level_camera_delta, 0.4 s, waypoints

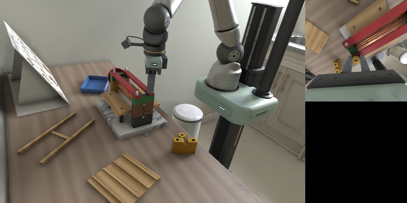R 20 338 671, 0 100 0, -5 0 100, 23. Base. Camera 506, 4 50 86, 100 -8 0

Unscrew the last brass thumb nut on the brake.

R501500499500469500515 B500501500
